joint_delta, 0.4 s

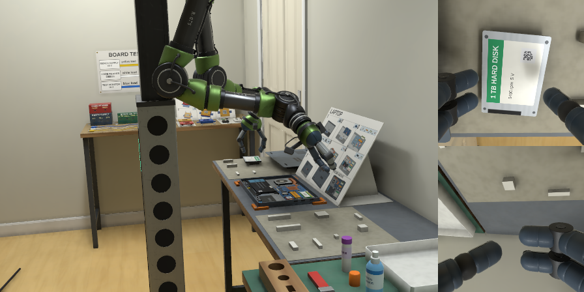R joints 8 -31 111 -63 -62 -58, 350 -379 970, 49 -29 -82, 16 96 -24, 13, tips 0 -16 129, 12 15 131, -12 15 130. L joints 33 -1 79 -25 -109 -41, 312 424 867, 1 0 -100, -99 11 -1, 58, tips 0 38 146, 12 -37 147, -12 -37 147. Torso joints 830. Base. Camera -183 -1628 1327, 16 97 -20, 98 -17 -4

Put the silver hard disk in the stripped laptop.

Rt500500500i500500500m500500500 L498515433505548527501t500501500i500500500m500500500 B500500500
